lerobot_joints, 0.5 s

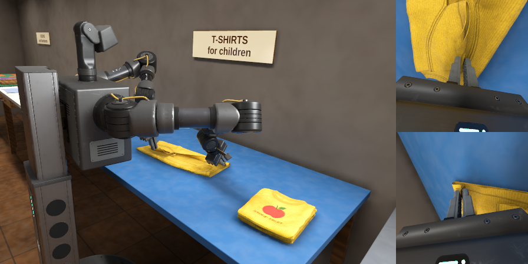R joints 95 38 -114 119 -44 -45 52, 584 -186 32, 67 19 -72, -70 -19 -69, 5. L joints 112 4 -121 138 -69 -16 144, 400 139 39, 30 9 -95, -92 -25 -31, 8. Torso joints 638. Base. Camera -254 -1024 544, 60 74 -30, 79 -62 5
{"right_j1.pos": 94.7, "right_j2.pos": 37.6, "right_j3.pos": -114.3, "right_j4.pos": 119.3, "right_j5.pos": -44.1, "right_j6.pos": -44.9, "right_j7.pos": 52.4, "right_grip.pos": 4, "left_j1.pos": 111.8, "left_j2.pos": 4.5, "left_j3.pos": -121.3, "left_j4.pos": 138.5, "left_j5.pos": -69.2, "left_j6.pos": -16.4, "left_j7.pos": 144.4, "left_grip.pos": 7, "t1.pos": 638.3, "forward.pos": 0.0, "left.pos": 0.0, "turn_left.pos": 0.0}

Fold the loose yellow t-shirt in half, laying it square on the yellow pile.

{"right_j1.pos": 97.6, "right_j2.pos": 35.2, "right_j3.pos": -113.9, "right_j4.pos": 116.7, "right_j5.pos": -50.7, "right_j6.pos": -35.6, "right_j7.pos": 57.2, "right_grip.pos": 17, "left_j1.pos": 111.3, "left_j2.pos": 6.0, "left_j3.pos": -120.7, "left_j4.pos": 137.9, "left_j5.pos": -68.2, "left_j6.pos": -15.0, "left_j7.pos": 142.2, "left_grip.pos": 17, "t1.pos": 638.3, "forward.pos": 0.0, "left.pos": 0.0, "turn_left.pos": 0.0}
